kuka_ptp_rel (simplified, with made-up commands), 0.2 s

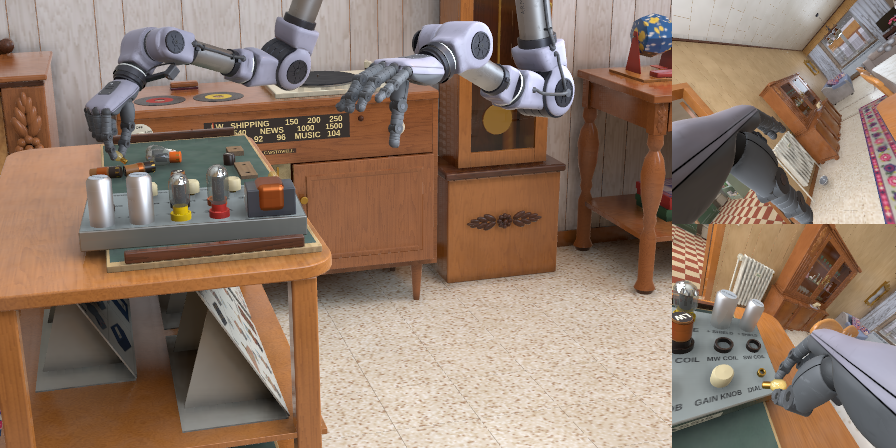R joints 10 15 100 27 -67 -10, 552 -309 126, 11 10 -99, 97 23 13, 3, tips 15 33 124, 21 59 125, 5 44 63, -12 43 56, -28 41 51. L joints -17 3 135 0 -45 0, 455 281 250, 59 4 -80, -80 5 -59, 96, tips 15 12 123, 26 -105 124, 5 -106 125, -16 -106 122, -40 -102 103. Torso joints 609. Base. Camera 1507 1339 573, -64 -70 -31, -73 68 -2

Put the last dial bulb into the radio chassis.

R: PTP_REL {A1 0.29, A2 0.83, A3 -0.34, A4 6.40, A5 2.19, A6 -15.29}
R: GRIP(0.0)
